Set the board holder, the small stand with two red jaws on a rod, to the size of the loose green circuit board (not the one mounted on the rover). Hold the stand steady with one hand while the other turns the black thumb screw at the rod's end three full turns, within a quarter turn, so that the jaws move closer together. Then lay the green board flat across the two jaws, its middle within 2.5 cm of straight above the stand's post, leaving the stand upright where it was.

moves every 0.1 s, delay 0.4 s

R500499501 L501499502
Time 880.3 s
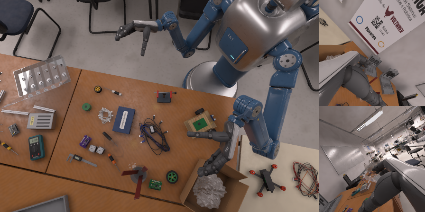C575 R457713397449529419415471543137t521485675i530648677m506649678r482650673l460647646e555808454 L537678248405519476472477593136t521515675i530352677m506351678r482350673l460353646e649744257

hold
L500498501i501500500m501500500r500515502l500503502
R501499502 Li503500500m502500500r501559491l502531509
Lm503500500r502584458l509576494
Li503499500r503572424l511587455
Lr501534433l506556432
Lr501507464l502516451
Lr501500491l501499481
Lr501499498l501498494
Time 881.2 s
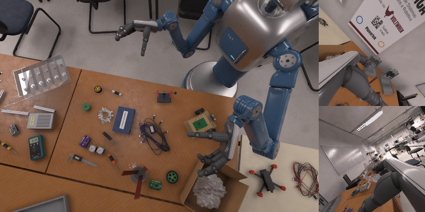C575 R457713397449529419415471543137t521485675i530648677m506649678r482650673l460647646e555808454 L536678248405519476472477593136t521516675i533351677m508351678r484437631l468429639e649744257

hold
Ri501500500m501500500r500485502l500497502 Ll500499496
Ri503500500m502500500r501441491l502469509
Rm503500500r502416458l509424494
Ri503501500r503428424l511413455
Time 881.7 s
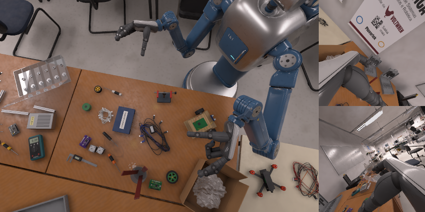C575 R457713397449529419415471543137t521485675i530648677m506649678r482650673l460647646e555808454 L536678248405519476472477593136t521516675i534352677m509351678r486443594l470445587e649744257

Rr501466433l506444432
Rr501494464l502484451
Rl501501481
Rr501500498l501502494
R500498502r501500499 L501497502
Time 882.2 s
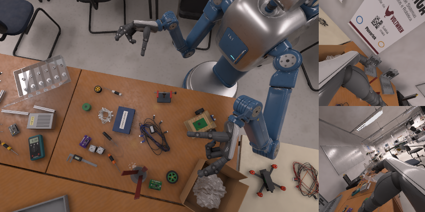C575 R457713397449529419415471543137t521484675i534649677m509649678r485556604l470553608e555808454 L536678248405519476472477593136t521516675i534352677m509351678r486443594l470444585e649744257

R500495502l500501496e500495500 L501494502e499496500
R501490501e501490500 L500489502e500491501
R501485501e502485500 L500484502e500486501
R501481502e501481500 L501480502e500483501
R500477502e498478499 L501476502e498479500
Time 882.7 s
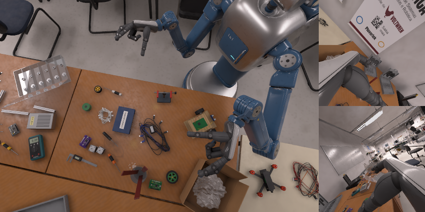C575 R457712397449529419415471543137t521484675i534648677m509649678r486557594l470556586e555807454 L537677248405519476472477593136t521516675i534352677m509351678r486443594l470444585e648744257

R500473502e494477497 L501473502e496477500
R500473501e494477496 L500473502e495477500
R501476501e498478498 L500476501e498479500
R501479502e501479500 L500478501e500481501
R501479502e501479500 L501478502e500481501
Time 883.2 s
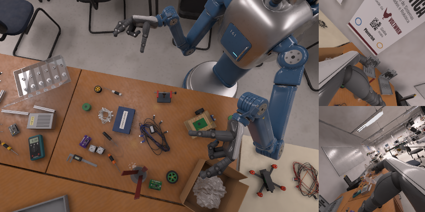C575 R457701397449529419415471543137t521484675i534648677m509649678r486557594l470556585e554797454 L537666248405519476472477593136t521516675i534352677m509351678r486443594l470444585e648733257

R500478502e500479500 L501478502e499480501
R500478501e499479499 L501477502e499480500
R500479501e500480499 L500478502e499481500
R501478502e500480499 L500478502e499481500
R501479502e501480500 L501479501e500481501
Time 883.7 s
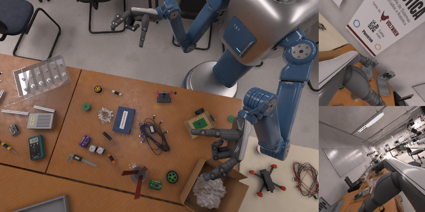C575 R457689397449529419415471543137t521484675i534648677m509649678r486557594l470556585e553785453 L537654248405519476472477593136t521516675i534352677m509351678r486443594l470444585e647721257

R500479502e500479500 L501478501e500481501
R500480502e501480500 L501479502e500481501
R501479502e500479499 L500478502e499480500
R501478501e499479499 L500478502e499480500
R500478501e499479499 L501478502e499480501
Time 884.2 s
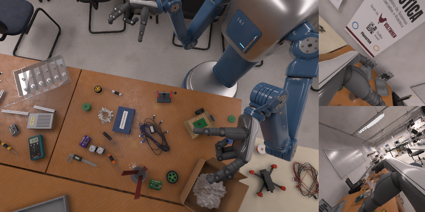C575 R457678397449529419415471543137t521484675i534648677m509649678r486557594l470556585e553773453 L537643248405519476472477593136t521516675i534352677m509351678r486443594l470444585e648710257

R500479502e500479500 L501478502e499481501
R501479502e500479499 L501478502e499481501
R501479502e501480500 L500479502e499481501
R500479502e501480500 L500479502e499481501
R500478502e500479499 L501478502e499480501
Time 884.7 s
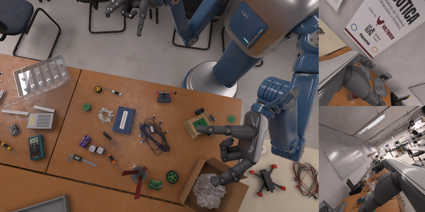C575 R457667397449529419415471543137t521484675i534648677m509649678r486557594l470556585e553762453 L537631248405519476472477593136t521516675i534352677m509351678r486443594l470444585e648698257

R501479502e500479499 L501477502e500480500
R501481502e502481500 L501480502e501481501
R501485502e506483502 L500484502e503484501
R500489501e505488502 L500489502e502490502
L501494502e500496501
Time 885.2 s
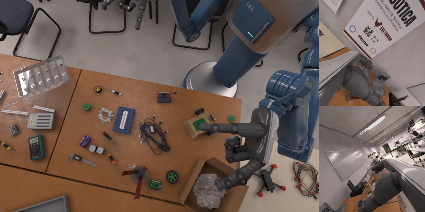C575 R457655397449529419415471543137t521484675i534648677m509649678r486557594l470556585e553751453 L537620248405519476472477593136t521516675i534352677m509351678r486443594l470444585e648687257

hold
R500499502
hold
hold
R504512501501497499500t500501500i500499500m500499500e500503530 L496510506502502499500t500499500i500501500m500501500
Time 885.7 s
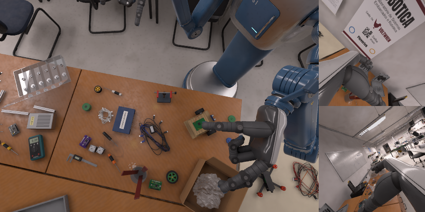C575 R457651397449529419415471543137t521484675i534648677m509649678r486557594l470556585e555746454 L537616248405519476472477593136t521516675i534352677m509351678r486443594l470444585e649682257

R508527499503494498500t500504501i500496501m500496500e501505563 L491525510504503499500t500496501i500504501m500504500
R509538498504492498500t500507501i500493500m500492500e508504571 L487535514505504498500t500493501i500507500m500508500
R510544497505490497500t500509501i500494499m500490500e517503558 L487540516506505498500t500491501i500506499m500510500
R511548496506489496500t500510501i500494499m500489500e523502547 L488544516507506498500t500490501i500506499m500511500
R512549495506489496500t500510500i500493499m500489500e523501542 L489547516507506497500t500490500i500507499m500511500
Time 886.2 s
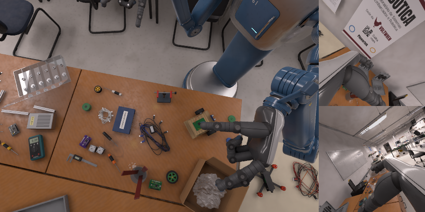C575 R459657397453532418413471539137t521486676i534643679m509648678r486557594l470556585e555747467 L534621250405521479474475593136t522514676i534357679m509352678r486443594l470444585e649685259

R513549494506489496500t500511500i500491500m500489500e520499541 L491546518507505497500t500489500i500509500m500511500
R513550495506489496500t500511500i500490500m500489500e517496540 L494546521507505497500t500489500i500510500m500511500
R512550495506489496500t500511500i500490500m500490500e513494538 L496545523506505497500t500489500i500510500m500510500
R512550495506489497500t500511500i500489500m500489500 L498545523506505498500t500489500i500511500m500511500
R511550495506489497500t500510500i500489500m500489500 L501544524506505498500t500490500i500511500m500511500
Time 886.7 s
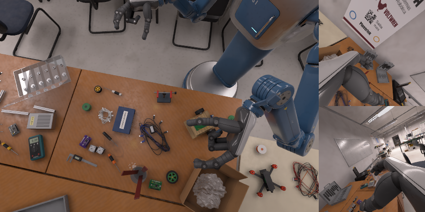C575 R466683393471543415405474519109t522502677i534631678m509631678r486557594l470556585e567748494 L528647259404527491482464591108t522498677i533369678m509369678r486443594l470444585e654698265

R512550494506489496500t500510500i500489500m500489500 L503544526506505497500t500490500i500511500m500511500e519519514
R512549494506490496500t500510500i500489500m500489500 L505543527506505497500t500490500i500511500m500511500e521516513
R512550494506490496500t500509500i500489500m500489500 L507543527505505498500t500491500i500511500m500511500e522517515
R512550494506489496500t500509500i500489500m500489500 L509542529505504498500t500491500i500511500m500511500e522518516
R512550494506489496500t500509500i500489500m500489500 L511541529505504498500t500491500i500511500m500511500e523516517
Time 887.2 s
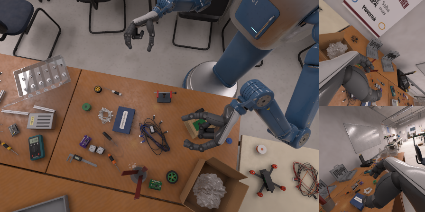C575 R473711390492554416402479496076t522518677i534614678m509614678r486557594l470556585e573743513 L527672272405531503488454588075t522482677i533386678m509386678r486443594l470444585e663711274

R512549494506489497500t500510500i500489500m500489500 L512540530505504498500t500490500i500511500m500511500e524514517
R512550494506490497500t500510500i500495500m500495500 L513540530505504498500t500490500i500505500m500505500e525513517
R512550494507490496500t500505500m500499500 L514540530505504498500t500490500i500505500m500505500e525512518
R512550493507490496500t500507498i500495499m500496499r500500498l501500498 L515540530505504498500t500498499m500502499r500500499l501500499e526510518
R512549491506490497500t499500500i500498500m500499500r500500499l500500499 L515539530504504498500t501489497i499509498m500509498r500500496l501500497e526509519
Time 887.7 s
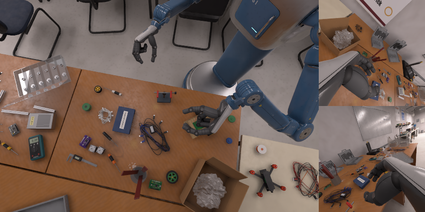C575 R481739386512563423404487475044t522532677i534597678m509596678r486557594l470556585e569736525 L531696288407533514493446584043t522468677i534403678m509404678r486443594l470444585e677720283

R513549489505490497500t500503500i500498500m500498500 L516538531504504498500t500498500i500502500m500501500r500500499l501500500e526508519
R514545484504493498500t501508498i499497499m500497498r500501499l500500499 L517538531504504498500t500494499i500503499m500501499l500500499e526507519
R516541478503496499500t500500501i500499500m501500500r500500501l501500501 L517538531504503498500t501487497i499506499m500505498r500499498l500499498e525506519
R517533476502498500500t500499500i500501500 L518537531504503499500t499502501i500498501m500499501r500500501l500500501e525504519
R514524478i501502501m500502501 L518537532505504499500t500498500i500501500m500501500r500500499l501500500e525503519
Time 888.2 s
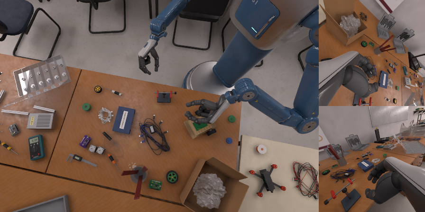C575 R488767381530569434410497456033t521539676i534592678m509592678r486557593l470556584e558732527 L539718306409535523497440580022t522455675i533412677m509412677r486443592l470444583e692725293

R509512487 L519537532505504498500t499509502i501495501m500495502r500500503l500501502e524502519
R503504496 L518537532504503498500r500500501e523501519
L515537531503503499500l500500501e519502520
L511539532503503499500e513506521
L497538528503502499500e498513522
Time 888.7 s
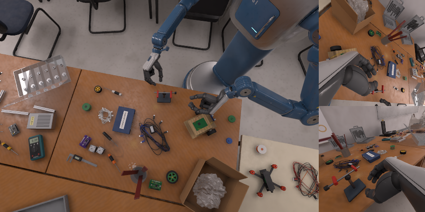C575 R495783371534570438412500452031t522541676i534592678m509592678r486557594l470555585e560738518 L549740323412535532501433575020t522453675i533412677m509412677r486443592l470444584e707728305

L483536523502501499500e483519522
L477530517
L479523512
L487511506500500499500
L497502502
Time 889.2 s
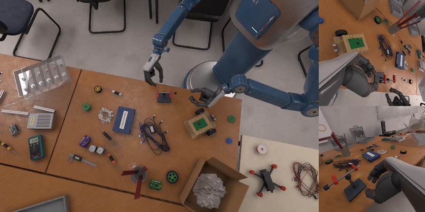C575 R495784371534570438412500452031t522541676i534592678m509592678r486557594l470555585e561738517 L549761339414534537503430571026t521457676i533410678m509409678r486443594l470444585e710733317

R502498500
hold
hold
hold
hold
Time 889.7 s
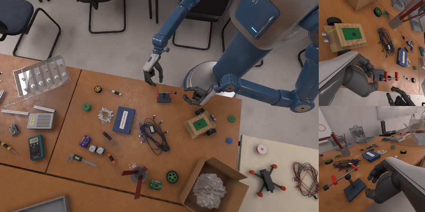C575 R495784371534570438412500452031t522541676i534592678m509592678r486557594l470555585e561738517 L543767343414535538502429571026t521457676i533410678m509409678r486443594l470444585e704738322

R501498501
L501498500
hold
hold
hold
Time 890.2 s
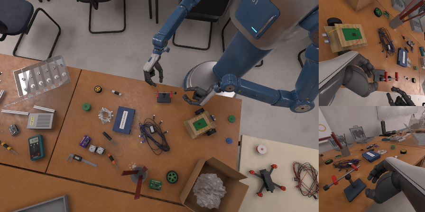C575 R495784371534570438412500452031t522541676i534592678m509592678r486557594l470555585e561738517 L543767342414535538502429571026t521457676i533410678m509409678r486443594l470444585e704738322

R507501489 L492501498
R513502478 L484504496500499500500e482507500
R517503470 L479506501e477510504
R517503469 L479507507e477511509
R515503473 L482506508e479510509
R513503479 L486505508e483507508
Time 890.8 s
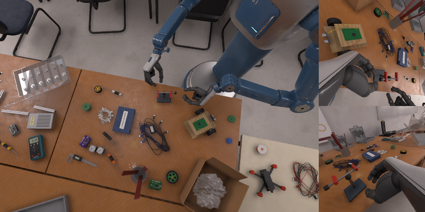C575 R497784368534570437412500452031t522541676i534592678m509592678r486557594l470555585e562740513 L541768342414535537502430571026t521457676i533410678m509409678r486443594l470444585e701739322

R511504484500500500500 L489504506e486506506
R509504487 L491503505e489505505
R507503490 Le493503502
R506502492 L499499501
R504502495
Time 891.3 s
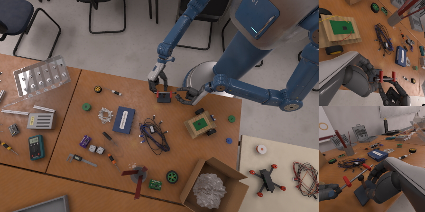C575 R504786354534570438412500452031t522541676i534592678m509592678r486557594l470555585e567746501 L530772345414535537502429571026t521457676i533410678m509409678r486443594l470444585e691744326

R502500498
hold
Rt500501500m500499500 Li500499500
Rt500504501m500496501
hold
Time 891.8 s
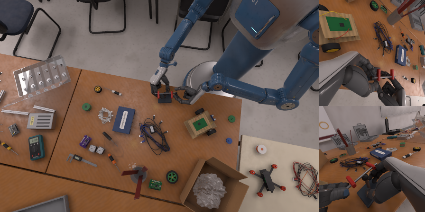C575 R507789349534570438412500452031t522541676i534593678m509592678r486557594l470555585e569747497 L529772345414535537501429571026t521457676i533410678m509409678r486443594l470444585e689745327

Rt500504500m500495500
Rt500506500m500494500
Rm500494500 Li501499501
Rt500504500m500494500
Rt500505500m500494500
Rt499505500m500494500
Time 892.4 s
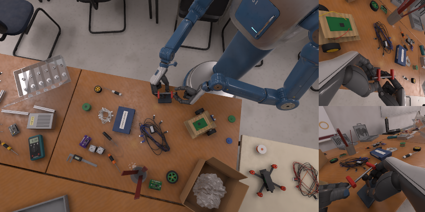C575 R507789349534570438412500452023t522546677i534593678m509586678r486557594l470555585e569747497 L529772345414535537501429571027t521458676i533410678m509409678r486443594l470444585e689745327

Rt499505500m500494500
Rt500501499i500498499m500499499
Rt501507497i499495499m500498498r500501498l500500498 Li500499500
Rt502513495i499492498m500496497r500500496l500500496
Rt502518494i499491498m499493497r500500496l501500496
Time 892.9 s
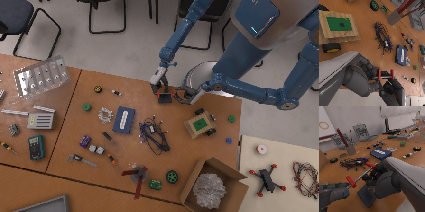C575 R507788349534570438412500452012t521552677i534593678m509577679r486557594l470555585e569747498 L529772345414535537501429571027t521458676i534410678m509409678r486443594l470444585e690745327

Rt502516495r500500496l501501496
Rt502510497r500500496l501501496
Rr499500496
Rt502509497r499501496l500501497
Ri500497499m500496498r500501496l500501497 Li500501499
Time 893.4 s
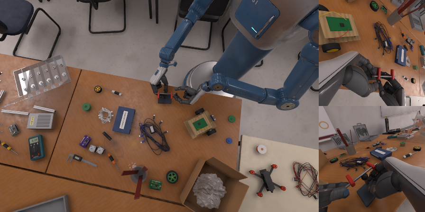C575 R507789349535570438412501452000t521560674i533585676m508573676r486557590l470556581e569747498 L529772345414535537501429571027t521458676i534408678m509409678r486443594l470444585e689745327

Rt502507498i500498500m500497499l500500498
Rt500502499i500499500m500499499r500499501l501499501
Rt500499500i500501500m500501500r500499503l500499502 Li499502500
Rt500499500i500501500
Rt500499500i500502500m500501500
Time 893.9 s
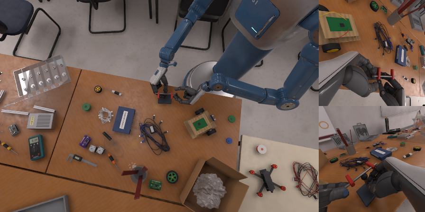C575 R507789349535570438412501452000t521561674i533584676m508573676r486558584l470557576e569747498 L529772345414536536501429571028t521458676i534408678m509409678r486443594l470444585e690745327

Rt500498500i500502500m500501500l501500500
Rt500496500i500504500m500503500
Rt500488501i501509501m500510501r500500502l501500502 Li500502500
Rt501483501i501514501m500514501r500500503l501499503
Rt500487502i501514502m501512502l500499505
Rt500494501i500505501m501507501r499500503l500499505
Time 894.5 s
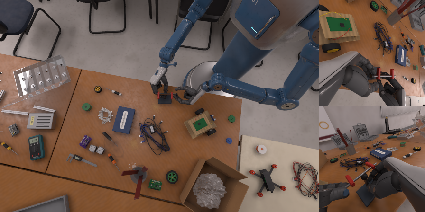C575 R507789349534570438412500452002t521558674i533587676m508575676r486557586l470556578e569747498 L529772345414535537501429571027t521458676i533409678m509409678r486443594l470444585e689745327

Rt500499501i500499501r499500503l500500503
R501500501i500496500m500502500l500500502
R502503499i500497500m500501500r500501502
R503505497i500497500r500501502 Li501500500
R503504496
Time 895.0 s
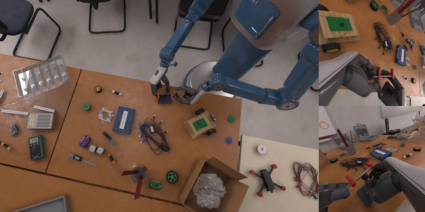C575 R507788349534570438412500452033t521542676i534602678m509590678r486556591l470555583e569747497 L529772345414535537501429571027t521458676i533410678m509409678r486443594l470444585e689745327

R503503495i500497500r500500501
R503501496
R503500497
Ri500498500
hold
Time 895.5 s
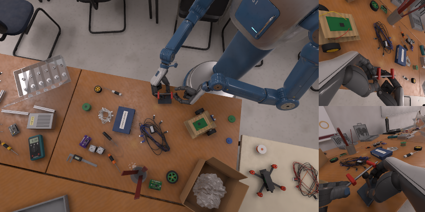C575 R508791348534570438412500452031t521542676i534597678m509591678r486557593l469555584e570748496 L529772345414535537501429571027t521458676i534410678m509409678r486443594l470444585e689745327

Rt500501500m500498500 Li500501499
Rt500504500i500499500m500495500
hold
Rt500504500m500495500
Rt500504500m500495500 Li499501500
Rt500504500m500495500
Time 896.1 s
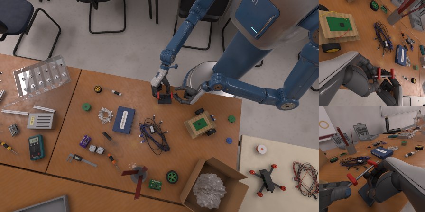C575 R508791346534570438412500452029t521543677i533595678m509590678r486557594l469555585e570748495 L529772345414536537501429571027t521458676i534409678m509409678r486443594l470444585e689745327

Rt500504500m500495500
Rt500504500m500495500
Rt500504500m500499500
Rt500502499i500497499m500498499
Rt501508497i500493498m500495497r500500497l501501497
